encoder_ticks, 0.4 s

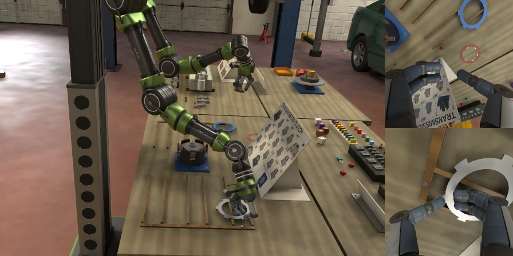R joints 30 18 58 -31 -43 -130, 528 -527 833, 1 -2 -100, -46 89 -3, 13, tips 0 -15 129, 12 16 131, -12 16 131. L joints -20 21 98 -38 -100 -123, 586 104 1092, -1 0 -100, 65 76 -1, 26, tips 0 22 129, 12 -21 131, -12 -21 130. Torso joints 781. Base. Camera 293 -1649 1650, 3 92 -40, 100 -1 5
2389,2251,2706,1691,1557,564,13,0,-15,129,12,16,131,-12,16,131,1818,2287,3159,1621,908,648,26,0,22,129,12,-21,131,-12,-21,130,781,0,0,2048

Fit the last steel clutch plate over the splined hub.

2389,2246,2727,1699,1544,552,0,0,2,118,12,0,123,-12,1,122,1818,2287,3159,1621,908,648,26,0,22,129,12,-21,131,-12,-21,130,781,0,0,2048
